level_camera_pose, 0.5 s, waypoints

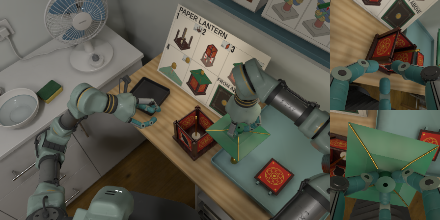R 155 823 474, 0 100 1, 38 1 -93, 23, tips 0 -19 145, 18 10 145, -16 9 145. L -109 866 569, 75 64 17, 62 -77 13, 24, tips 0 20 146, 17 -10 147, -17 -10 146. Base. Camera 1033, -7 83 55, 100 8 0
R539706368500600501538501407023t500500500i500500500m500500500 L473716392575564517562423513024t500500500i500500500m500500500 B500500500

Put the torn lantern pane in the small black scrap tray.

R566726376500600500542500409008t500518491i477488486m522487486 L485719386562578491578438499025m500499500
